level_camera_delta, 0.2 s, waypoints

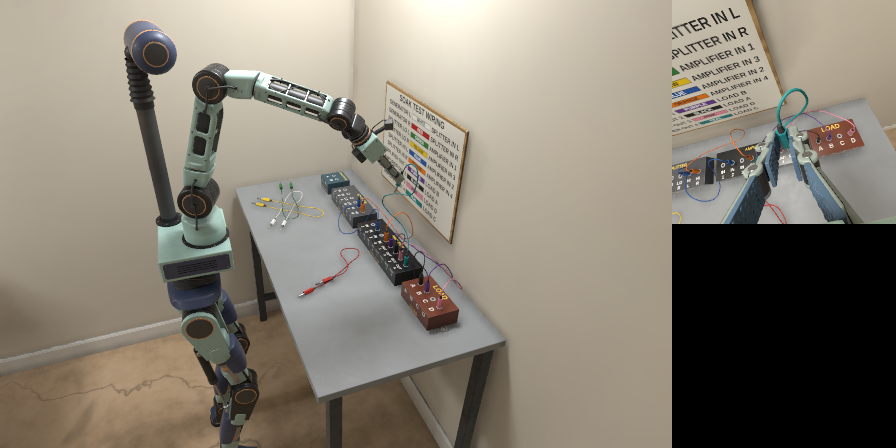R 181 658 1307, 60 77 23, 34 2 -94, 14. Base. Camera 1098, 0 54 84, 100 0 0

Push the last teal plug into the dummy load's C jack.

R554508465505500485486 B500500500
